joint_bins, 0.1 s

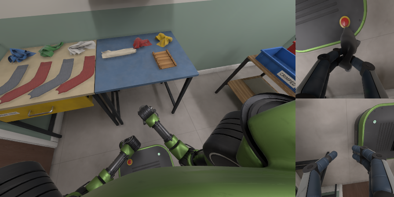R joints -30 -10 114 -17 -73 -150, 402 -65 537, -9 0 -100, -100 0 9, 36, tips 0 -27 145, 12 26 146, -12 26 147. L joints -50 -21 98 -32 -100 -61, 240 112 402, -6 0 -100, 35 94 -2, 0, tips 0 5 145, 12 -2 147, -12 -3 146. Torso joints 358. Base. Camera 98 -16 1349, 51 -12 -85, -23 -97 0

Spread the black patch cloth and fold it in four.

128 128 128 128 128 128 74 128 128 128 128 128 128 128 128 128 128 128 128 128 128 128 0 128 128 128 128 128 128 128 128 128 128 128 128 128
